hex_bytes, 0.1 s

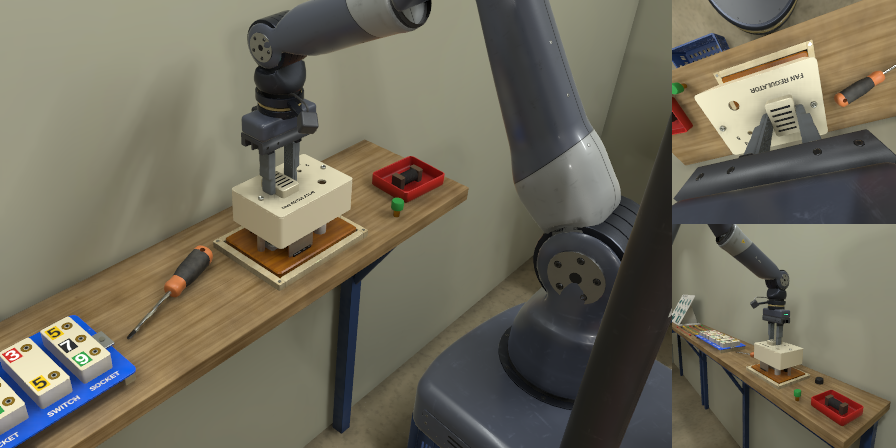R -61 593 963, 0 100 -1, -67 -1 -74, 35. Base. Camera 720, 2 57 82, 100 -4 0

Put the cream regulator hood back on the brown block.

7FA7F7845800800800FFD800800800
